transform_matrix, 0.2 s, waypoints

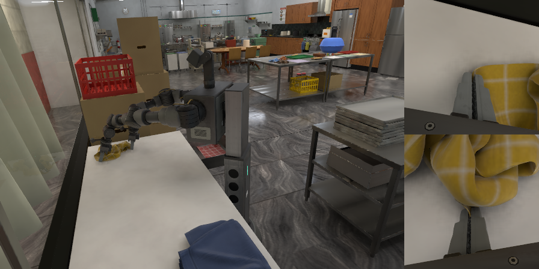R 664 12 814, 20 10 -97, 46 -89 0, 2. L 758 227 817, 32 28 -90, 65 -76 0, 3. Base. Camera -460 1329 1604, 36 -84 -40, -93 -37 -5
right matrix: 0.867 0.456 0.203 0.664 0.444 -0.890 0.104 0.012 0.228 0.000 -0.974 0.814; gripper: 0.002
left matrix: 0.684 0.654 0.324 0.758 0.593 -0.757 0.276 0.227 0.425 0.003 -0.905 0.817; gripper: 0.003
base: 0.000 0.000 0.000

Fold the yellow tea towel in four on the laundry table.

right matrix: 0.867 0.456 0.200 0.664 0.443 -0.890 0.104 0.012 0.226 -0.001 -0.974 0.813; gripper: 0.001
left matrix: 0.687 0.654 0.318 0.757 0.593 -0.757 0.276 0.228 0.421 -0.001 -0.907 0.814; gripper: 0.002
base: 0.000 0.000 -0.001
